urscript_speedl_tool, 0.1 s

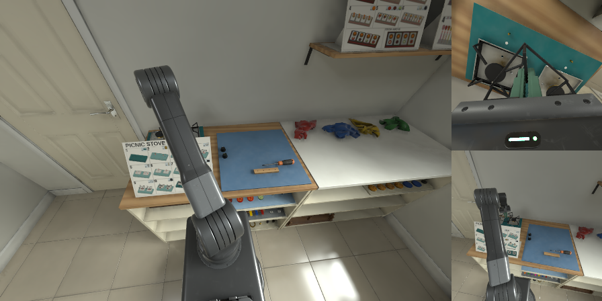R -306 562 749, 1 100 0, -78 1 -63, 4. Base. Head -6 46. Camera 759, 0 72 69, 100 0 0

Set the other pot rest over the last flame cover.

speedl(in_tool([-0.195, 0.130, 0.012, -0.01, -0.03, -0.59]), a=5)
rq_move(254)
set_base([0.000, 0.000, 0.00])
set_head([0.00, 0.00])
